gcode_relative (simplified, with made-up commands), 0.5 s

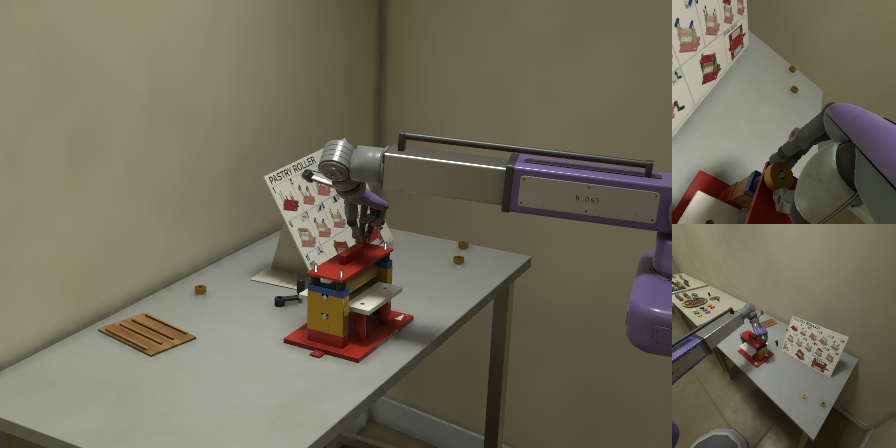R 733 -59 1039, 0 0 -100, -29 -96 0, 16, tips 5 32 120, 24 62 123, 10 65 122, -8 28 64, -17 31 56. Base. Camera 73 1976 1800, 31 -89 -32, -94 -34 1

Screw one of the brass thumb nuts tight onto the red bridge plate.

G91 G1 X0.0 Y0.0 Z0.0 A0.0 B0.0 C0.0 S21.4
M100 (thumb) -17.8 -30.6 11.7
M100 (index) 2.3 17.6 3.9
M100 (middle) 4.3 21.4 7.5
M100 (ring) 0.5 -0.1 2.6
M100 (little) -1.2 -0.9 0.5
